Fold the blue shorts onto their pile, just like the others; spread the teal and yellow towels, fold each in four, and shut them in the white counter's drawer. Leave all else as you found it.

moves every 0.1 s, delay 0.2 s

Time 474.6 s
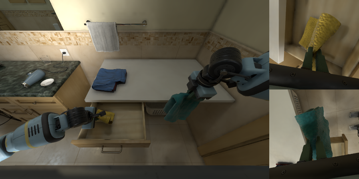C546 R567590321500598521500521402010e630544267 L438642317500590544500544410009e373588253 E500546

L500515487496500500500
L500516488495500500500
L500516488495500500500
L501516488495500500500
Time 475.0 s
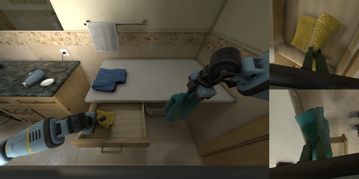C546 R567590321500598521500521402010e630544267 L438648312500592539500539408009e373589251 E500546

L501516489495500500500
L500517489494500500500
L500517489494500500500
L500517490494500499500
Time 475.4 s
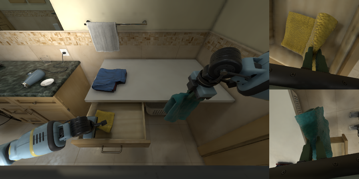C546 R567590321500598521500521402010e630544267 L438655307500595533500533405009e374592250 E500546

L500517491494500500500
L500517491494500500500
L500517492494500500500
L500514494494500500500
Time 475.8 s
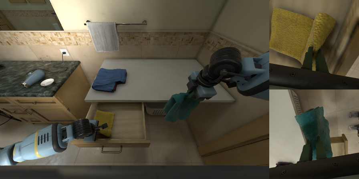C546 R567590321500598521500521402010e630544267 L438663303500597524500524403009e375594249 E500546

L500510496496500500500
L500505498498500500500
L500502499
hold
